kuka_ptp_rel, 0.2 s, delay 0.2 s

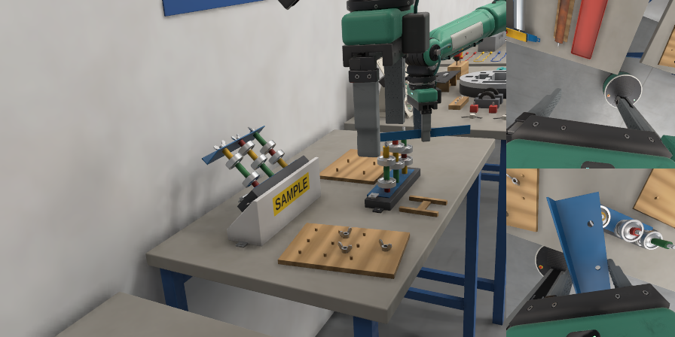R joints 99 59 -105 120 -90 81 35, 491 -275 197, 0 1 -100, 42 -91 -1, 63. L joints 24 110 -5 103 113 -104 11, 392 579 453, 0 0 -100, 0 -100 0, 110. Torso joints 725. Base. Camera 264 1134 611, 43 -84 -32, -90 -43 -10

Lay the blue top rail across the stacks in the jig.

R: PTP_REL {A1 -0.37, A2 1.17, A3 0.28, A4 -1.35, A5 -0.08, A6 0.30, A7 19.77}
R: GRIP(52.7)
